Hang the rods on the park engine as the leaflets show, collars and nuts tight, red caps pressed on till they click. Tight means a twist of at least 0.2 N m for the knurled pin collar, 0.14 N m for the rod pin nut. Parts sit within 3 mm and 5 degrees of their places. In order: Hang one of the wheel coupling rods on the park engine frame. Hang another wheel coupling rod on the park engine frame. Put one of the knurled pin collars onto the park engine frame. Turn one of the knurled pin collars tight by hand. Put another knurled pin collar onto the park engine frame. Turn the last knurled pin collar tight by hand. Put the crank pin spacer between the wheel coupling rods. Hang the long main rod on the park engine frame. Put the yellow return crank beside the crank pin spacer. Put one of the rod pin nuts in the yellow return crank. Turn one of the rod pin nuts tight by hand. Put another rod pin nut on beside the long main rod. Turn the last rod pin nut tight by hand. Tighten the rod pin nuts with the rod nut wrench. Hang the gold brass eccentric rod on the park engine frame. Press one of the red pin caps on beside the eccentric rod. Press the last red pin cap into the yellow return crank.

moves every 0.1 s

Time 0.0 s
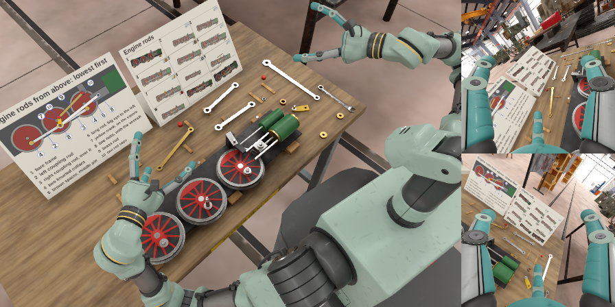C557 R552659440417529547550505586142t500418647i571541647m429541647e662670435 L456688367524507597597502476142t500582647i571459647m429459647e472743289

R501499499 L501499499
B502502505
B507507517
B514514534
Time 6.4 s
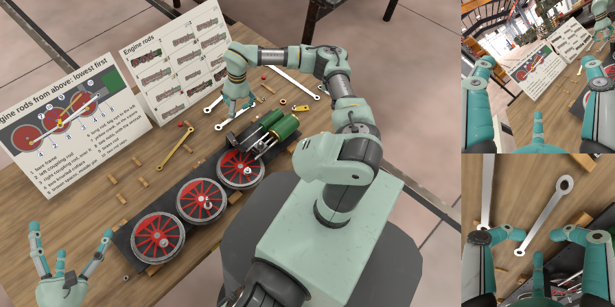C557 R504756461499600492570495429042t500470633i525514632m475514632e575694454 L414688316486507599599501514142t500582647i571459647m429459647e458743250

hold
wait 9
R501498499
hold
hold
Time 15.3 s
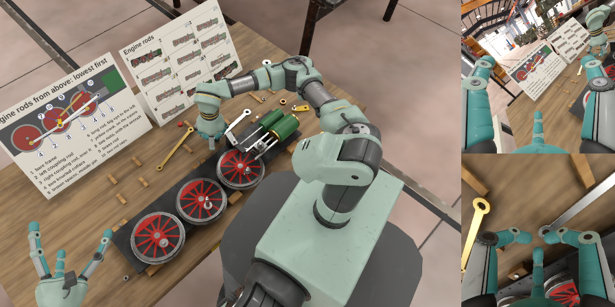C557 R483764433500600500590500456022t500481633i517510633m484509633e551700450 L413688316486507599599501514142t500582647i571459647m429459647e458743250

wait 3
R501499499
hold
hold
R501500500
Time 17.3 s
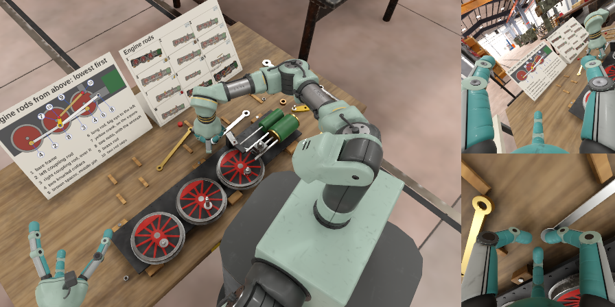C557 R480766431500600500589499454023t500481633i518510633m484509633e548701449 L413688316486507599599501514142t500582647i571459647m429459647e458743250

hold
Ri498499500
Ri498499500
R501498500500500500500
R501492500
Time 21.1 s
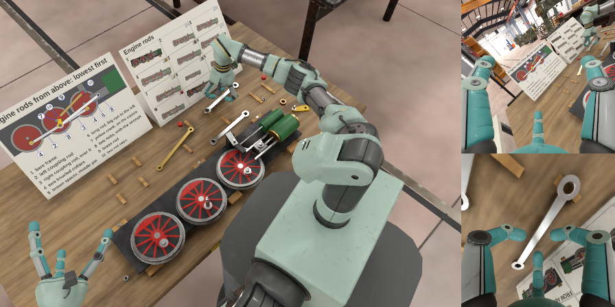C557 R490764485493600500423495564042t500471633i525514633m475514633e555706449 L414688316486507599599501514142t500582647i571459647m429459647e458743250

hold
hold
hold
hold
Rt500507500i495497500m505497500
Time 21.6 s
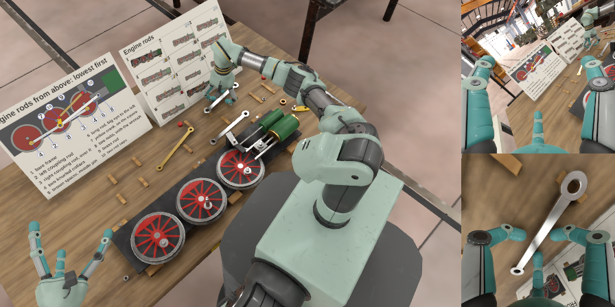C557 R490766485493600500423495564042t500471633i525514633m475514633e555707448 L414688316486507599599501514142t500582647i571459647m429459647e458743250

hold
hold
Rt500503500i495497500m505497500
Rt500502500i495497500m505497500
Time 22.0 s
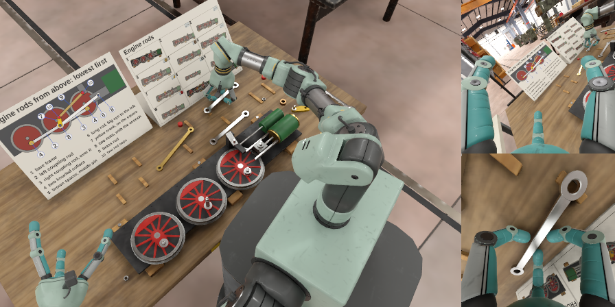C557 R490766485493600500423495564031t500477633i521512633m479512633e555707448 L414688316486507599599501514142t500582647i571459647m429459647e458743250

Rt500502500
Rt500503500i495497500m505497500
Rt500504500i495497500m505497500
Rt500504500i495497500m505497500
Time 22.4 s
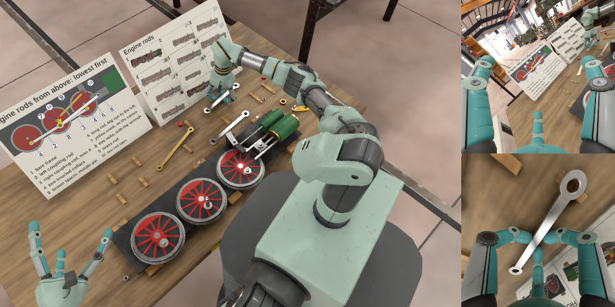C557 R490766485493600500423495564020t500480633i515509633m485509634e555707448 L414688316486507599599501514142t500582647i571459647m429459647e458743250

Rt500499499i500500499m505497499
Rm506496499
Rt500499499i501500499
Rm505496499
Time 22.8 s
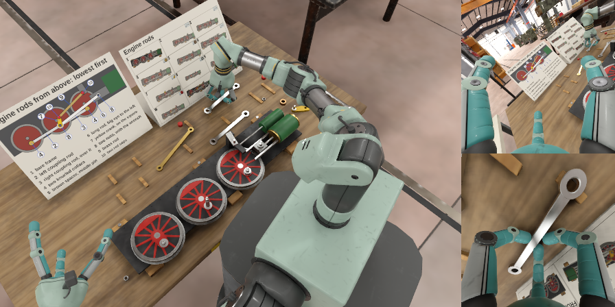C557 R490766485493600500423495564017t500479633i514508632m490507634e555707448 L414688316486507599599501514142t500582647i571459647m429459647e458743250

Rm505496499
Rm506496499
Rt500502500i499500500m502498498
Rt500507497i493496496m507495493
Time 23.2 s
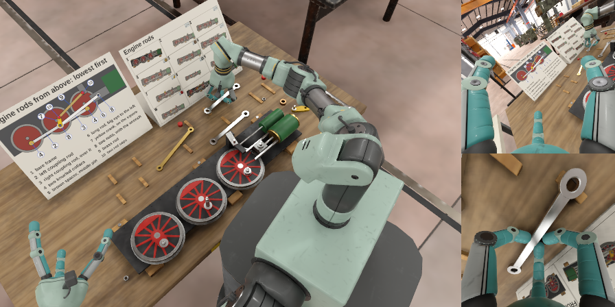C557 R490766485493600500423495564015t500479633i514508632m493506634e555707448 L414688316486507599599501514142t500582647i571459647m429459647e458743250

Rt500512494i487492491m513491487
Rt500515491i484491487m516489483
Ri488492490m513489486
R501498499t500515491i487491490m513488487
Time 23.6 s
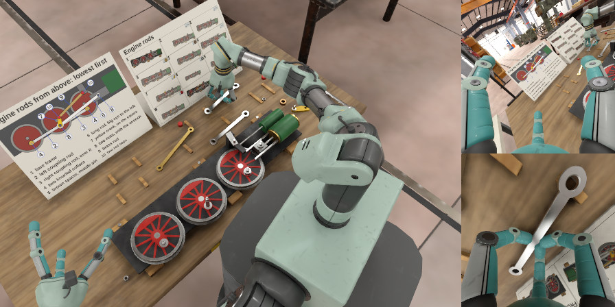C557 R490767485493600500423495564008t500481632i509507630m497506631e555707448 L414688316486507599599501514142t500582647i571459647m429459647e458743250

Rm513488488
hold
hold
hold
R501495499
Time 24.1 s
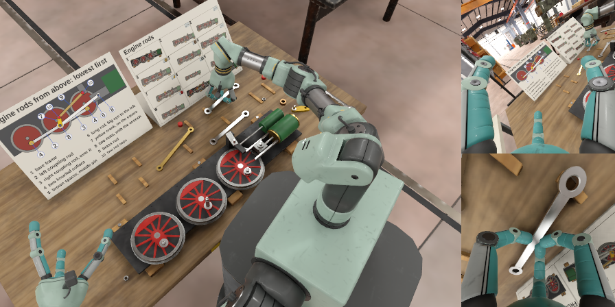C557 R490766485493600500423495564008t500482632i508507631m497505632e555707448 L414688316486507599599501514142t500582647i571459647m429459647e458743250

R501491499
R501485499
R501478498
R500468494500497500500
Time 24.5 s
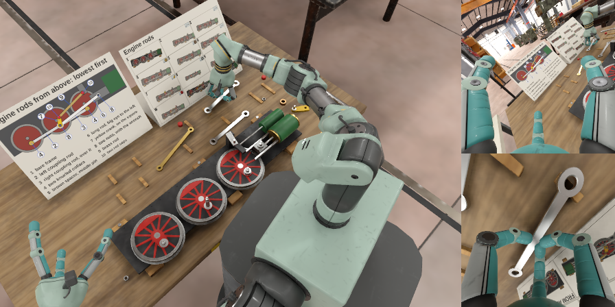C557 R490763485493600500423495564008t500481633i508507631m497505632e555706449 L414688316486507599599501514142t500582647i571459647m429459647e458743250

R499460488501493500500
R497456475501484499500
R494456462502476499500t500515490i488491488m512487487
R493460451502469499500
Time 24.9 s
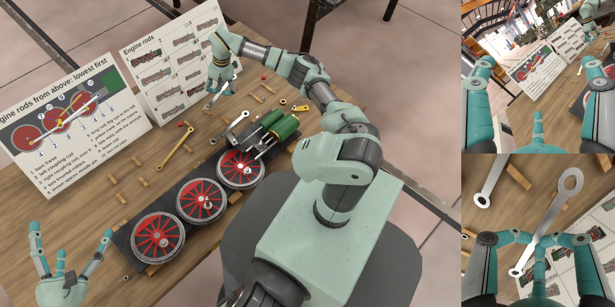C557 R489752480494600500417494555008t500481633i508507631m497505632e558700452 L414688316486507599599501514142t500582647i571459647m429459647e458743250

R492466444501465499500
R492473440501463499500
R491478439501462499500
R491483438501461499500
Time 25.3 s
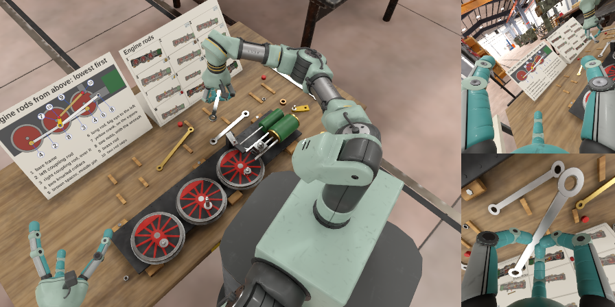C557 R486741460494600501401494514008t500482632i508507631m497505632e558695453 L414688316486507599599501514142t500582647i571459647m429459647e458743250

R491485438501461499500
R491487438502461499500
R491488438501461499500m511487488
R491490437501461499500
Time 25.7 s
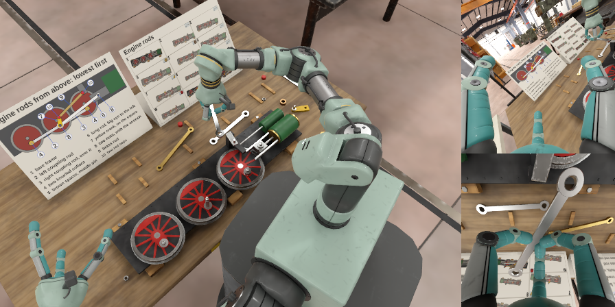C557 R482737440495600500405496470008t500482632i508507631m497505632e553692452 L413688316486507599599501514142t500582647i571459647m429459647e458743250

R491491438501461499500
R491493437501460499500
R491493438501460499500
R491495437501460499500
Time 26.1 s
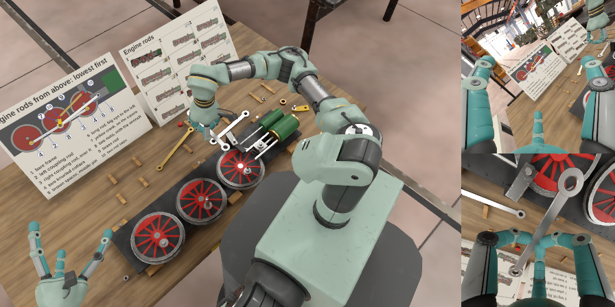C557 R479735419496600500427497431008t500481632i508507631m497505632e543690450 L413688316486507599599501514142t500582647i571459647m429459647e458743250

R491495438501461499500
R491497438501461499500
R491497438500461499500
R491498438500460499500m510486488
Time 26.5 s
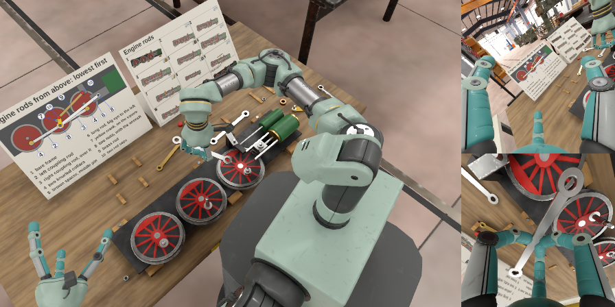C557 R476734399498600500464499407008t500481632i508507631m497505632e529688444 L413688316486507599599501514142t500582647i571459647m429459647e458743250

R492499438500460499500
R492500438500460499500
R492501438500460500500
R491502438500461500500
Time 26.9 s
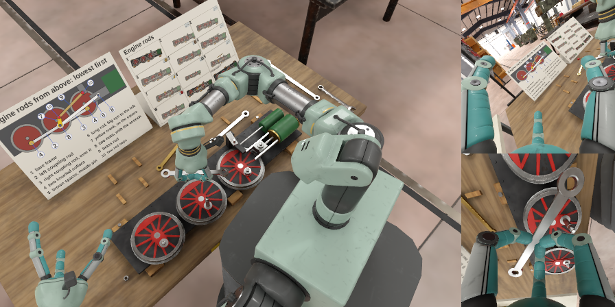C557 R472734379499600500509500400008t500481633i508507631m497505632e515686434 L413688316486507599599501514142t500582647i571459647m429459647e458743250

R491503438500461500500
R492504440500462499500e462500458
R493506444499464499500e466501458
R495508454499471500500
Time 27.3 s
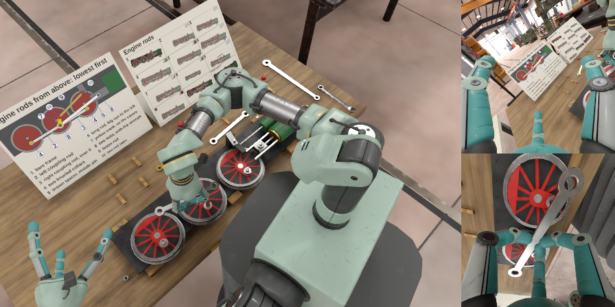C557 R469736361500600500546500411008t500481633i508507631m497505632e502685421 L413688316486507599599501514142t500582647i571459647m429459647e458743250

R496508466499478500500
R498505480t500515489m509485489
R500502491500494500500
hold
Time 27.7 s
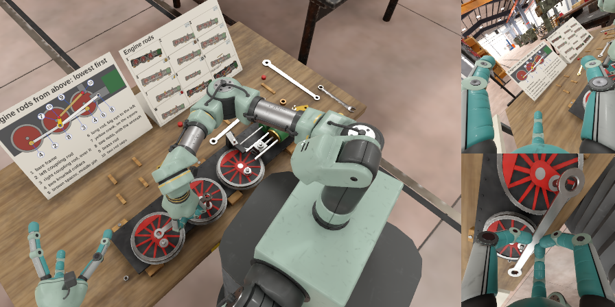C557 R468739350501600499566499425007t500481632i508507631m496505632e497686414 L413688316486507599599501514142t500582647i571459647m429459647e458743250

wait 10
R502498501
hold
hold
R502498501
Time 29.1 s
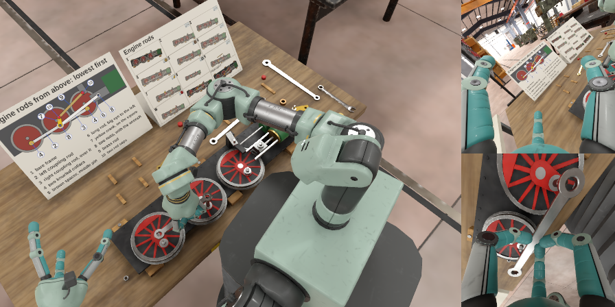C557 R468739350501600499566499425007t500481632i508507631m496505632e497686414 L413688316486507599599501514142t500582647i571459647m429459647e458743250

Rm508485490
hold
hold
R501499501500499499500
R501499501501498496500
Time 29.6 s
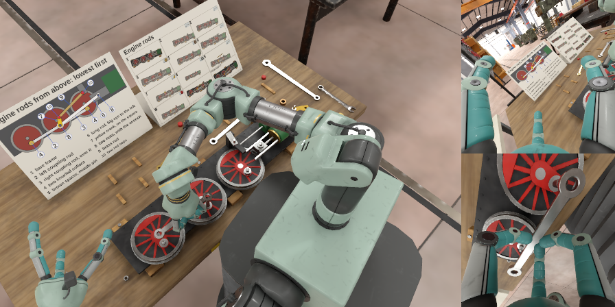C557 R468739350501600499566499425007t500481632i508506631m496505632e497686414 L413688316486507599599501514142t500582647i571459647m429459647e458743250

R500500502501498495500
R500502501
R501504501500499498500
R502505500
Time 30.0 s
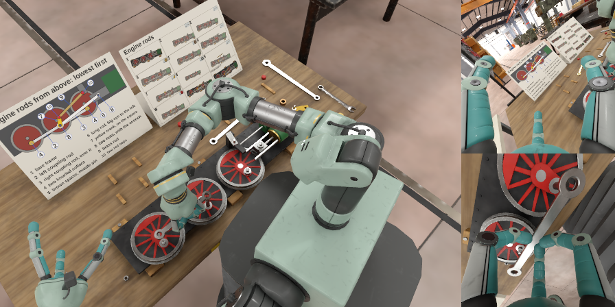C557 R468740351505600500567497426007t500481632i508506631m496505632e497685413 L413688316486507599599501514142t500582647i571459647m429459647e458743250

R502505500
R502505500
R501506500
R501506500
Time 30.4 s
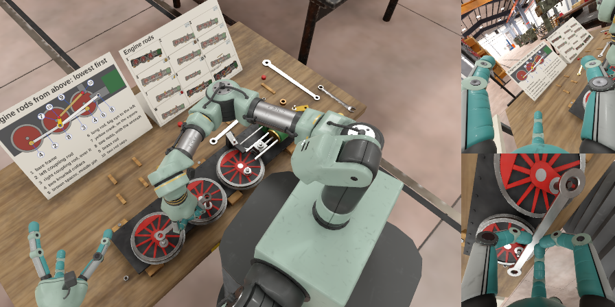C557 R468742351506600500568496427007t500481632i508506631m496505632e497687413 L413688316486507599599501514142t500582647i571459647m429459647e458743250

R501506500
R502505500
R502505500
R502505501t500516489m507485491
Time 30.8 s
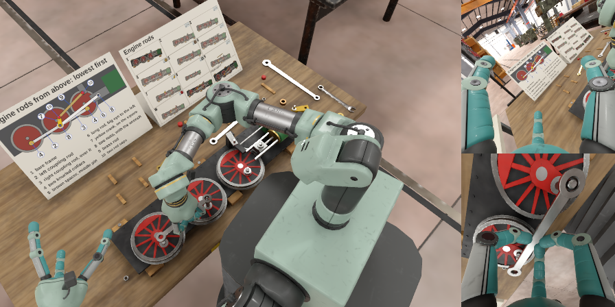C557 R468745351506600500568496427007t500481632i508506631m496505632e497688413 L413688316486507599599501514142t500582647i571459647m429459647e458743250

R502505501
R501506501
R501506500
R501505500
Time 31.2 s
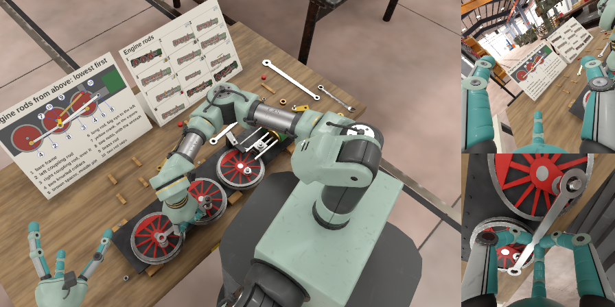C557 R468747351506600500568496427007t500481632i508507631m496505632e497690413 L413688316486507599599501514142t500582647i571459647m429459647e458743250

R502505500
R502505500
R502506500
R501506500
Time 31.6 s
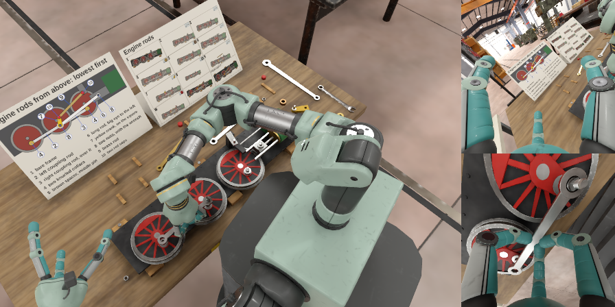C557 R468749351506600500568496427007t500481632i508506631m496505632e497691413 L413688316486507599599501514142t500582647i571459647m429459647e458743250

R501505500
R501505500
R501505500
R502505500
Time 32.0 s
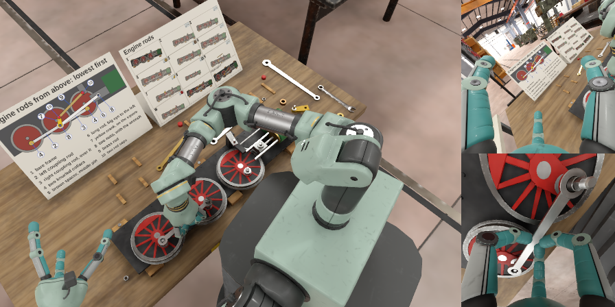C557 R468752351506600500568496427007t500481632i508506631m496505632e498693412 L413688316486507599599501514142t500582647i571459647m429459647e458743250

R502505500
R502505500
R501506501
R501506501
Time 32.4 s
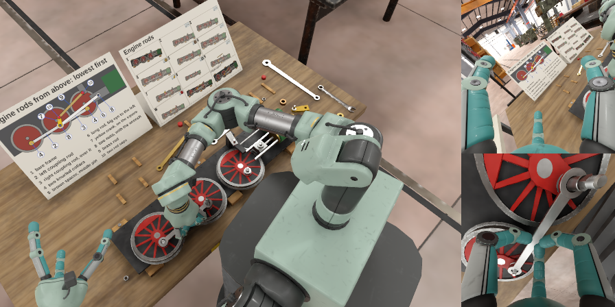C557 R468754351506600500568496427007t500481632i508506631m496505632e498694412 L413688316486507599599501514142t500582647i571459647m429459647e458743250

R502504501
R502502500
hold
Rt501516488m506484492
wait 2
Rt500509495i494495495m505494497
R501499500t500500501i499500500m501500500
Rt500499500i501501500m499501500
R502498500t500497500i502501500m497501500
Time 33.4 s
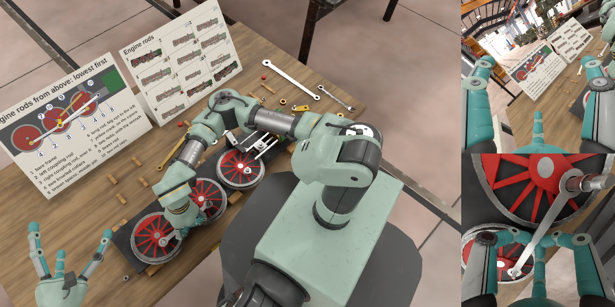C557 R468755351506600500568496427011t500480633i509507631m495507633e498695412 L413688316486507599599501514142t500582647i571459647m429459647e458743250

Rt500497499i503502499m496501499
Rt500492501i508504500m488504500
R501498500t500488501i512506501m480509499
Rt500493501i511505502m483507500
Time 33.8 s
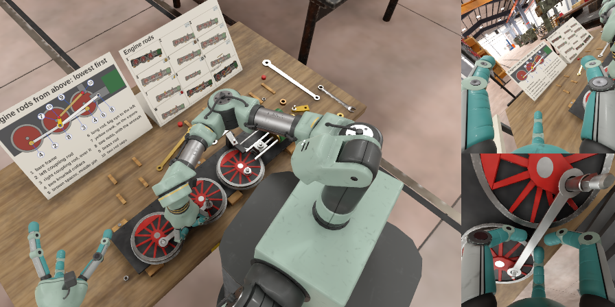C557 R468755351506600500568496427026t500472633i515511631m486510632e498695412 L413688316486507599599501514142t500582647i571459647m429459647e458743250

Rt500500499i508503501m490504500
Rt500504499m497501501
hold
hold
hold
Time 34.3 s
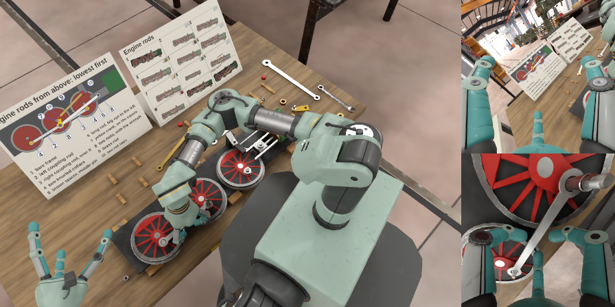C557 R468755351506600500568496427039t500473632i523514632m476514633e498695412 L413688316486507599599501514142t500582647i571459647m429459647e458743250

R502490501
R502482501
R502471501
R502465503t500498500i502501500m499500500
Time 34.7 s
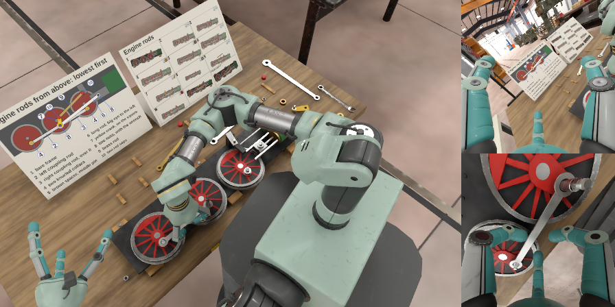C557 R468749351506600500568496427039t500473632i523514632m476514633e498692413 L413688316486507599599501514142t500582647i571459647m429459647e458743250

R503455508
R506447514
R508443522
R511444530499499500500e515463525
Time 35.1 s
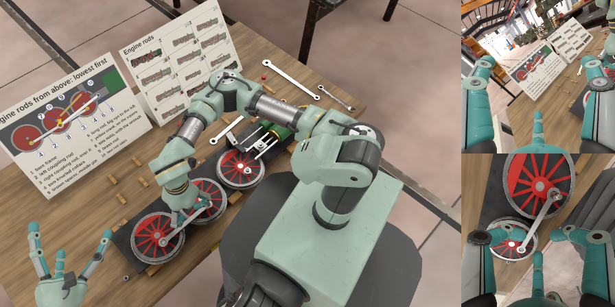C557 R469733356505600500568496427042t500471632i525515632m475514633e498681417 L413688316486507599599501514142t500582647i571459647m429459647e458743250

R514449538e523468532
R516455545e528472534
R517462551500499500500
R518469555500498500500
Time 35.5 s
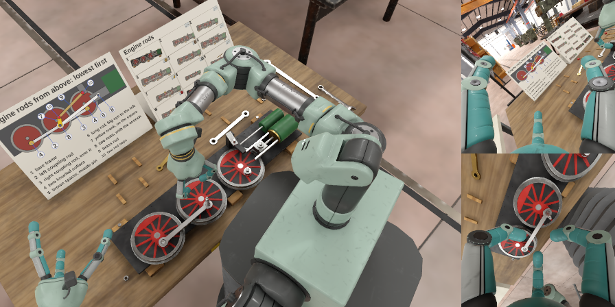C557 R474719370505600499569496427042t500471632i525515632m475514633e507671428 L413688316486507599599501514142t500582647i571459647m429459647e458743250

R519476558
R520481560499499500500
R521487561499499500500
R521492562499499500500
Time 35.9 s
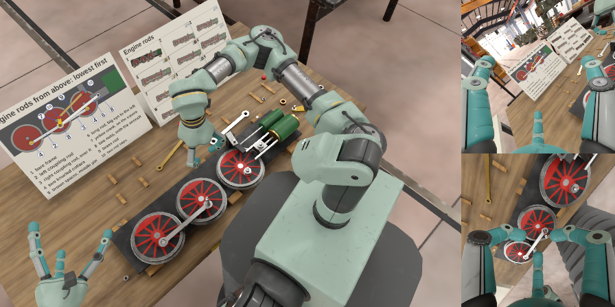C557 R480713390505600498570495429042t500471632i525515632m475514633e522665440 L413688316486507599599501514142t500582647i571459647m429459647e458743250

R521498562
R521503562500499500500
R521509562500498501500
R521513561
